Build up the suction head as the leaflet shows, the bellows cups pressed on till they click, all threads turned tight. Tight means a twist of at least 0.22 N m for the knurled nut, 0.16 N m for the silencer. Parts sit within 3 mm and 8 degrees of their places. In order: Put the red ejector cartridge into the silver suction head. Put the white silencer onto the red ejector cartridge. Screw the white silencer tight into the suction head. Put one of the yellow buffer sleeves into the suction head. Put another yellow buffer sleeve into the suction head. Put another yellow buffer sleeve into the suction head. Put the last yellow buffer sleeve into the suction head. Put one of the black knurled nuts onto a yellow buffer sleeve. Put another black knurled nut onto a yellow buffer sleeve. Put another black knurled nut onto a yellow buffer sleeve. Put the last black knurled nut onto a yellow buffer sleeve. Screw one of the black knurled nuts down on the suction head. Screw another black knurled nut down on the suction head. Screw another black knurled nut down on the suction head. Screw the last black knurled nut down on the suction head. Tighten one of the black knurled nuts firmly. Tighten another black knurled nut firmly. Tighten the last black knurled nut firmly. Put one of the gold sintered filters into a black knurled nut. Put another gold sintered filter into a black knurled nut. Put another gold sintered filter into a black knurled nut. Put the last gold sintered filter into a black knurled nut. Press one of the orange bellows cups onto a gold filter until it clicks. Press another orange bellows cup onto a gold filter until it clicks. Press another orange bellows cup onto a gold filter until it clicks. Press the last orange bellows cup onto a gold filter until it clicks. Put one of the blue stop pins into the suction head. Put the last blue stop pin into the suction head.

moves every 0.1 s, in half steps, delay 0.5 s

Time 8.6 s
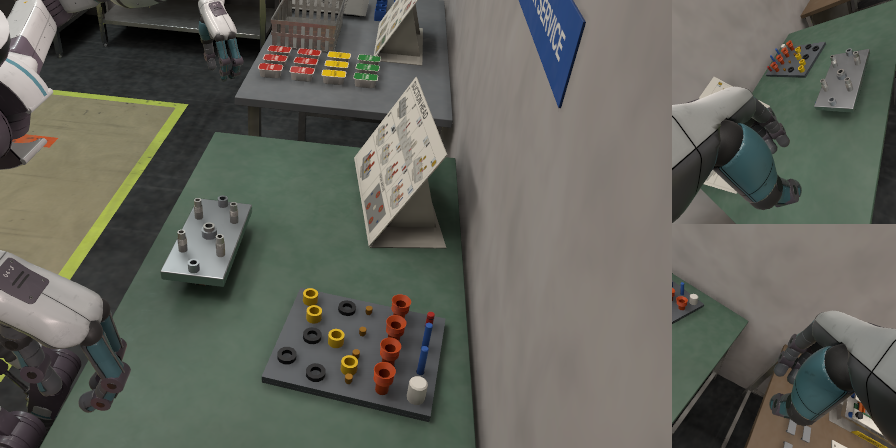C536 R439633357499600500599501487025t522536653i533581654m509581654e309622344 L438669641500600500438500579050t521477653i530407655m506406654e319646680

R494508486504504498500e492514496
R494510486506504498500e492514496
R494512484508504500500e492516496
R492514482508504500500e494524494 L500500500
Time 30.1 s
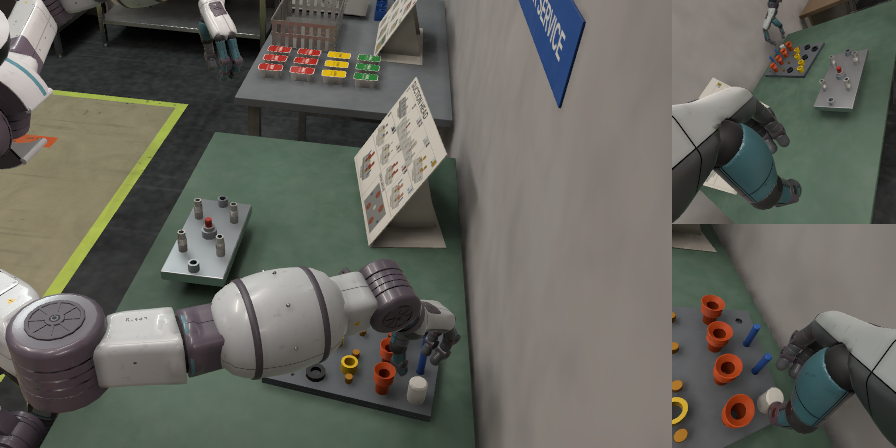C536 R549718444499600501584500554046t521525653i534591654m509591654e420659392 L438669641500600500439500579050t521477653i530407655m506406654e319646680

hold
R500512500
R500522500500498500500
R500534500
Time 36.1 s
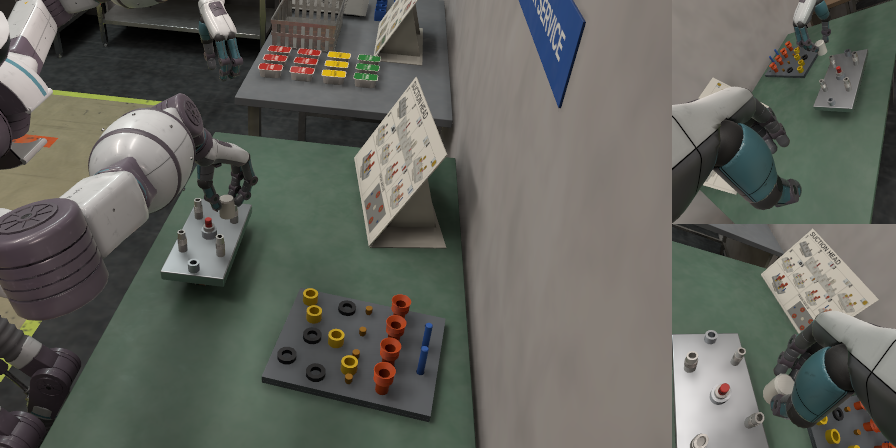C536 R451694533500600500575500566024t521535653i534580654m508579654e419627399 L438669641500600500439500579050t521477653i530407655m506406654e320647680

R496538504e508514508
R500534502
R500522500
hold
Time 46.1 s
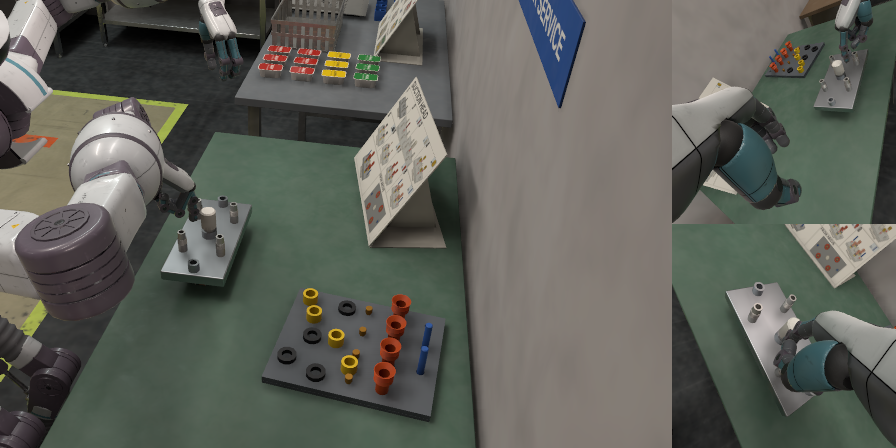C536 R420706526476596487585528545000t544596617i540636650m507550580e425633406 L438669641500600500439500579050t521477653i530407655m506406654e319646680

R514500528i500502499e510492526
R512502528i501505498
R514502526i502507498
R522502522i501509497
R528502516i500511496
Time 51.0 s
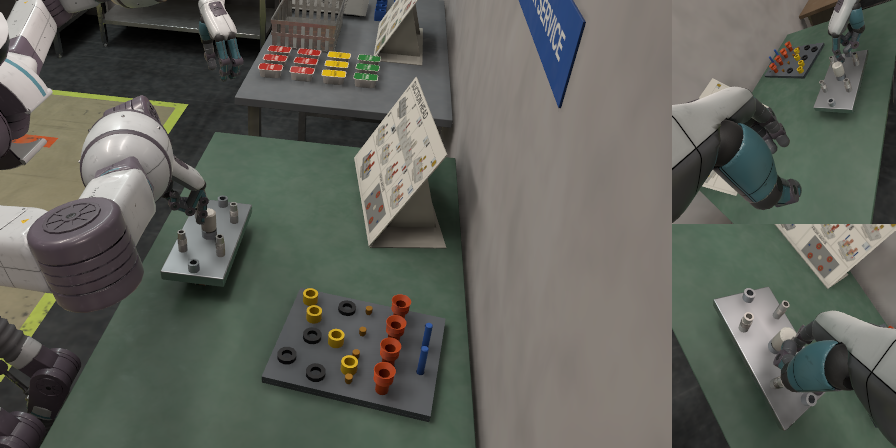C536 R424707530476596488587527540000t544596617i532619654m507550580e427633412 L438668640500600500439500579050t521477653i530407655m506406654e320646680

R514500480i496505499
R510500476i493502500
R502502474i492499501
R492502474i492497502
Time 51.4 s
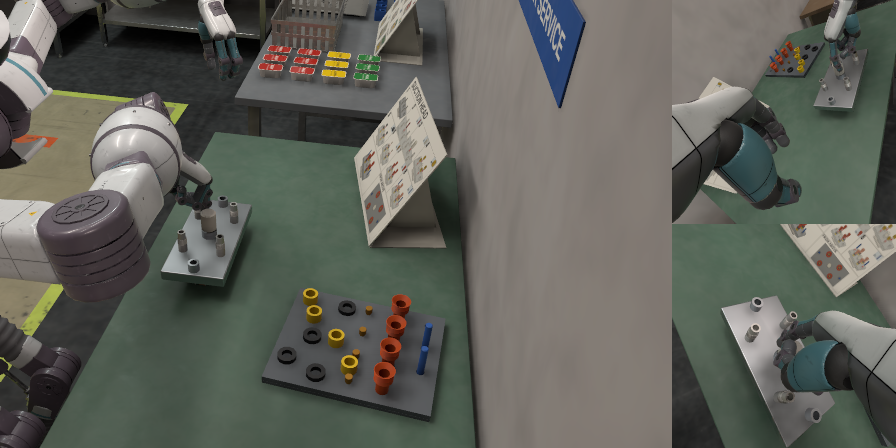C536 R429707534476596487585528545000t544596617i550633650m507550580e428635413 L438669641500600500439500579050t521477653i530407655m506406654e319647681

R484500476i493493504
R476500482i492489505
R472500492i494487506
R470500500i497485507
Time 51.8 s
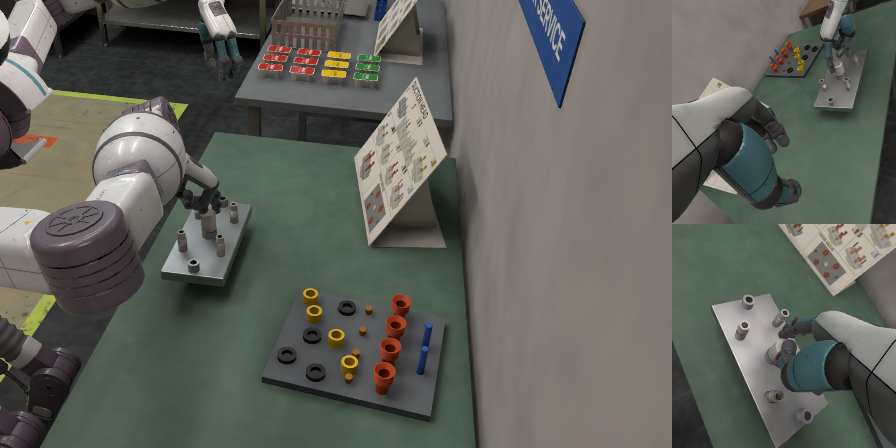C536 R431707531476596487585527545000t544596617i550644645m507550580e427636409 L438669641500600500439500579050t521477653i530407655m506406654e319647680

R472500510i499486506e504492514
R474502518i503489504e506488516
R480502526i505494502e510494524
R488504530i507498501
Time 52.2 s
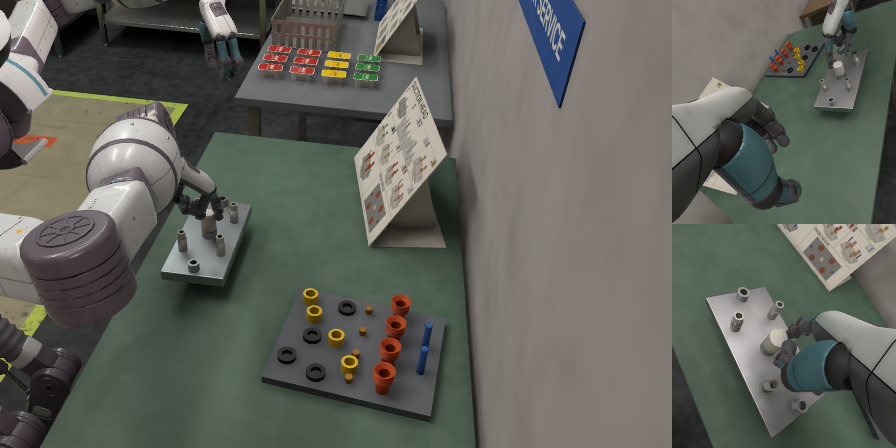C536 R430707527476596488586527544000t544596617i540648644m507550580e425636406 L438669641500600500439500579050t521477653i530407655m506406654e320647680

R500502530i507500500
R508502526i507507498
R516502520i507511497
R524502516i506514496
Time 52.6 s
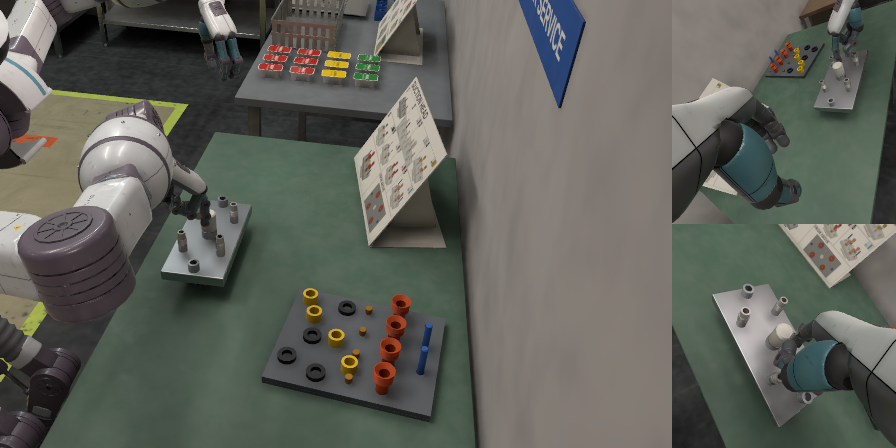C536 R425707527476596488586527543000t544596617i531629652m507550580e426634408 L438668640500600500439500579050t521477653i530407655m506406654e320647680

R528502508i504516495
R532502500i503515495
R530500490i498511496
R524500484i496510496
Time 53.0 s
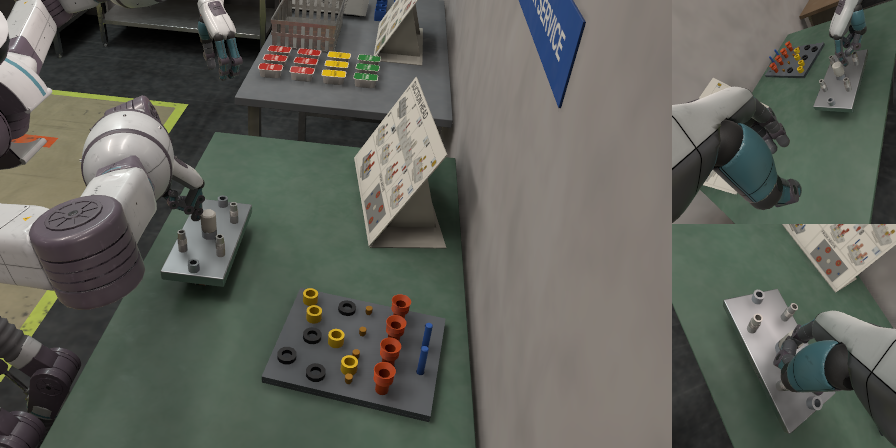C536 R424708532476596487585527544000t544596617i537620654m507550580e428634412 L437668641500600500439500579050t521477653i530407655m506406654e319647680

R514500486i493506498
Ri494504499
Ri495499502
Ri495496502
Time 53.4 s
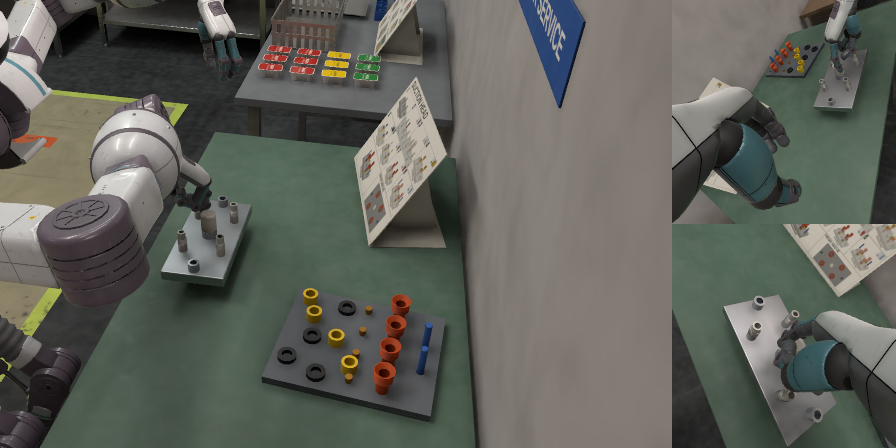C536 R427708535475596487584528546000t544596617i547632650m507550580e429635414 L437669641500600500439500579050t521477653i530407655m506406654e319647680

Ri496495503
R502500504i497497502
R506500512i498495502e504490516
R510498516i499495502e506494518
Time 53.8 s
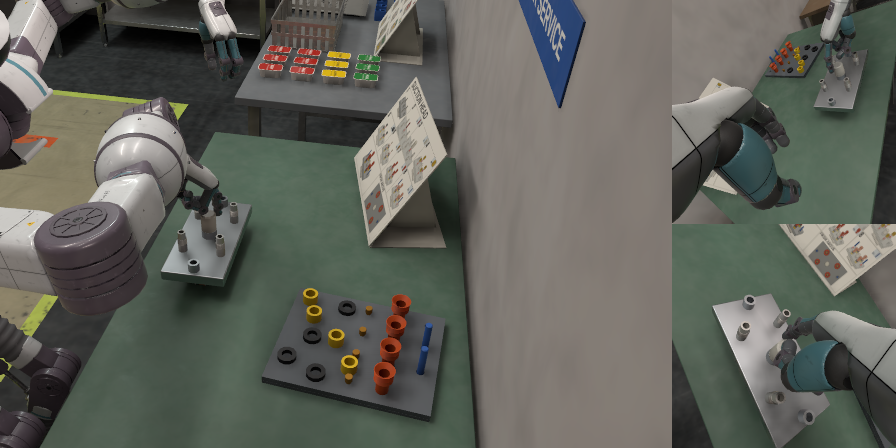C536 R431708532475596487585528545000t544596617i543644646m507550580e428636411 L438669641500600500439500579050t521477653i530407655m506406654e320647680

R512496516i500493502e506496516
R510488512i501497501e502492508
R506472506i502498501e498486502
R502456504e494476498
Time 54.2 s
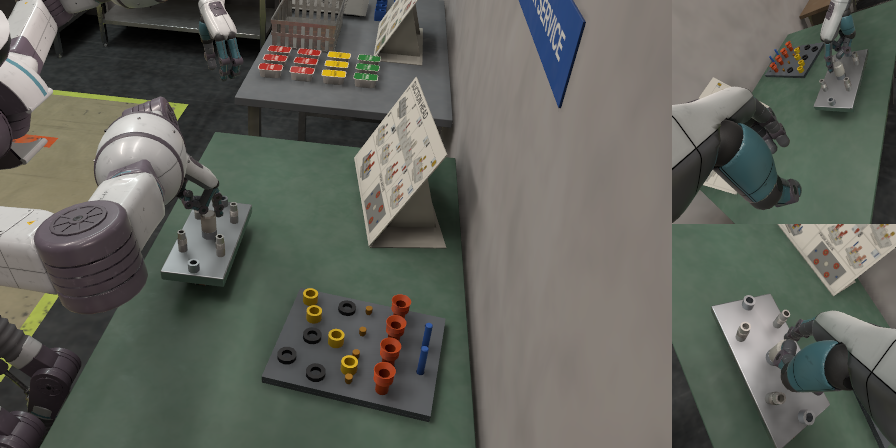C536 R431708533476596487585527545000t544596617i539643647m507550580e428636412 L438669641500600500439500579050t521477653i530407655m506406654e320647680

R502438506502498498500i501500500
R504440512504490492500
R504454516510482484500
R504474518514476480500
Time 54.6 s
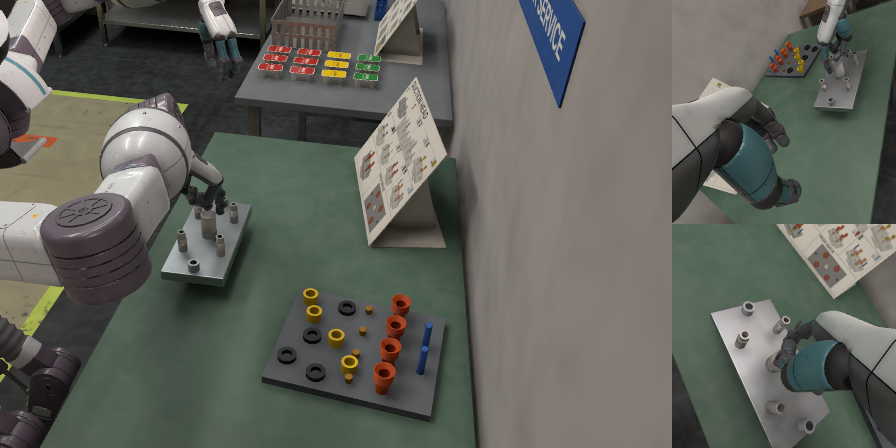C536 R433707536476596487585528545000t544596617i539636649m507550580e429634415 L438669641500600500439500579050t521477653i530407655m506406654e319646680

R506482518516474478500
R506490518516476478500
R506498516514478482500
R504510514510484488500
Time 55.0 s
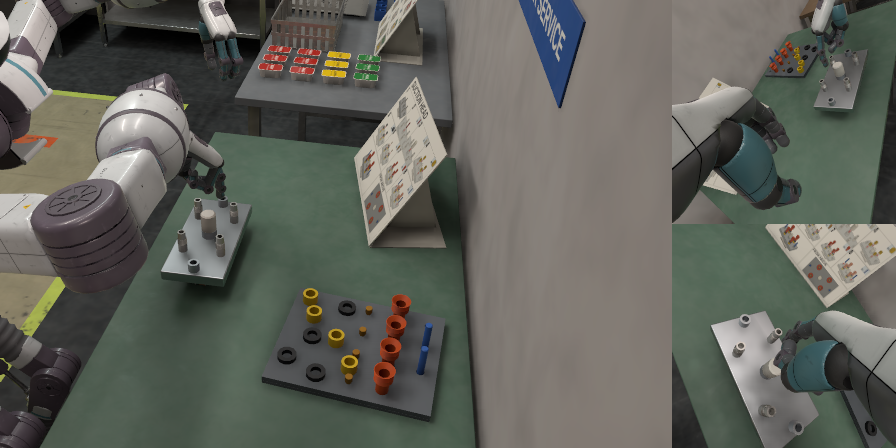C536 R434696537478597488585525547000t544596617i540636650m507550580e428629415 L438669641500600500439500579050t521477653i530407655m506406654e320647680

R504522510e502514494
R502524506e504512500
R502514504e502504500
Re502506500
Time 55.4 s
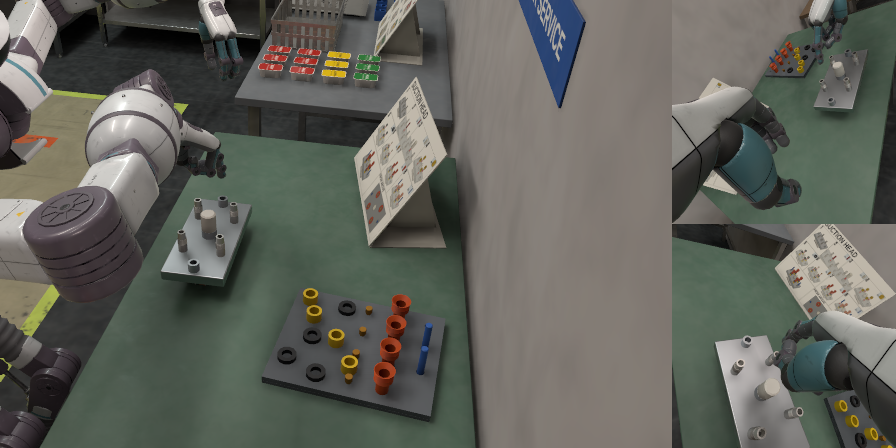C536 R436692542496600497577505564000t544596617i540636650m507550580e426632410 L438669641500600500439500579050t521477653i530407655m506406654e320647680

hold
hold
hold
Rt499492510i499499501m500499505
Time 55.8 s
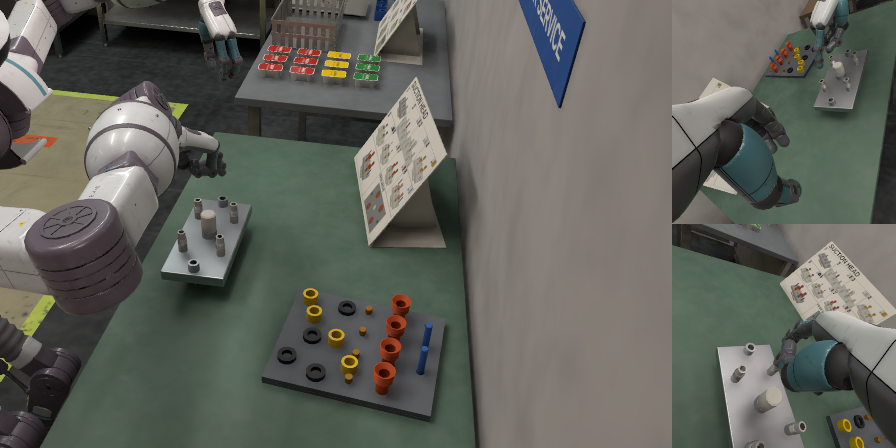C536 R437695544500600500573500568000t544596617i540636650m507550580e427635410 L438669641500600500439500579050t521477653i530407655m506406654e320647680

Rt496467528i497497502m500501528
Rt488422539i495493504m500532564
Rt483408527i494492504m501572567
Rt484432511i496496502
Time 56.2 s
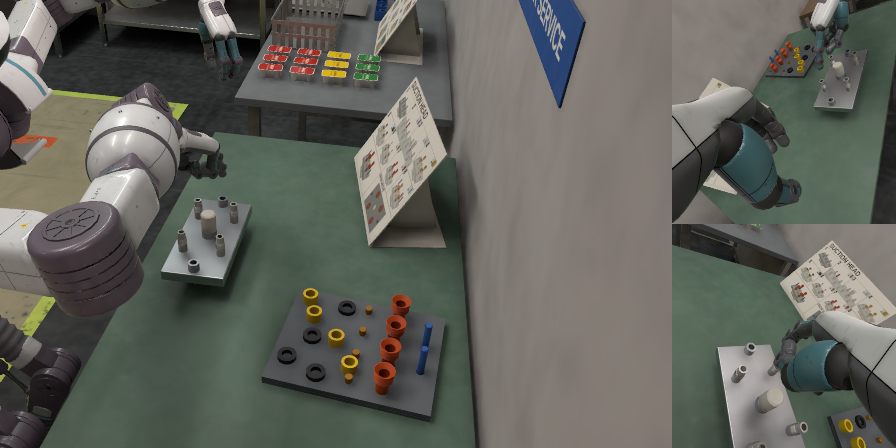C536 R437696544500600500573500568000t544596617i540636650m507550580e427635410 L438669641500600500439500579050t521477653i530407655m506406654e320647680

Rt487457496m502547513
Rt492479496m501524501
Rm501513500
Rt498500500i500497501m500500499
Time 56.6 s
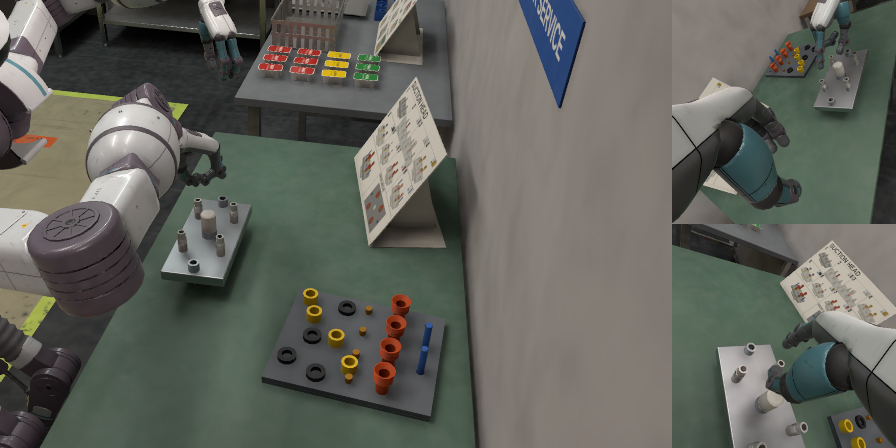C536 R437696544500600500573500568051t535531656i536631653m507574642e427635410 L438669641500600500439500579050t521477653i530407655m506406654e320647680

Rt500508501i500493501m500490499
Rt500511501i500490501
R502502500500500498500t500512500i500489500m500491500
Rt500510500i500490500m500491501
